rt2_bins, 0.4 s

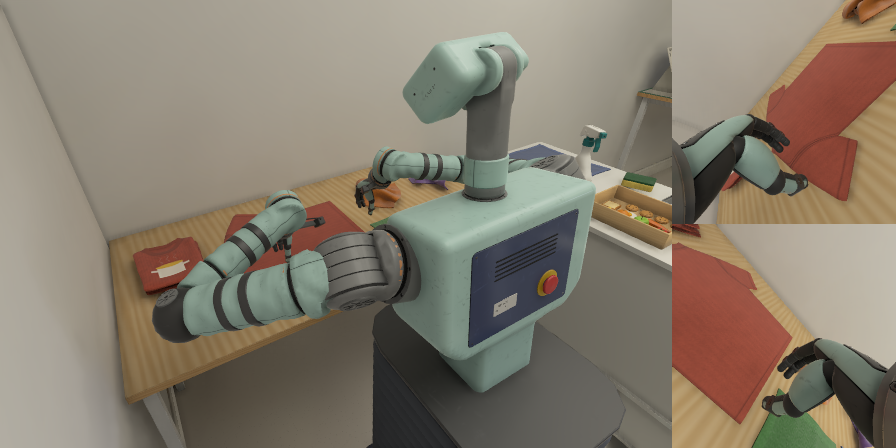R 522 -78 918, 0 0 -100, 100 0 0, 36, tips 12 15 104, 18 64 105, 4 63 105. L 446 219 921, 0 0 -100, -100 0 0, 43, tips 13 -11 104, 18 -67 105, 4 -67 105. Base. Camera -327 466 1523, 74 -39 -55, -48 -87 -4

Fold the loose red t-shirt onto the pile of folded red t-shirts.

0 129 128 90 128 129 128 141 128 128 128 128 128 128 128 128 128 128 128 90 127 130 128 116 128 128 128 128 128 128 128 128 128 128 128 128
